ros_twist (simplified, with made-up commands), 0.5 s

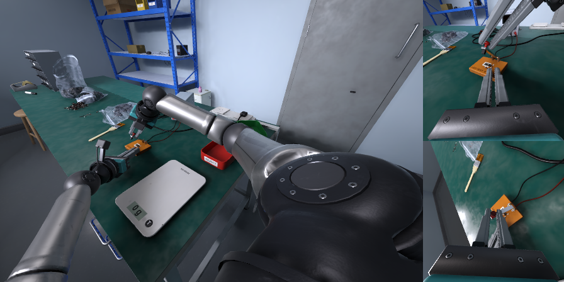R 609 -286 83, 69 11 -72, -55 -57 -61, 13. L 582 -254 25, 52 -80 -28, -84 -54 -1, 5. Camera 62 -70 389, 50 -66 -57, -80 -61 0

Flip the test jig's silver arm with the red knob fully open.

right_twist: {linear: {x: 0.000, y: -0.043, z: 0.011}, angular: {x: 0.45, y: 0.06, z: -0.47}}
right_gripper: {position: 0.009}
left_twist: {linear: {x: 0.000, y: 0.000, z: 0.000}, angular: {x: 0.00, y: 0.00, z: 0.00}}
left_gripper: {position: 0.008}
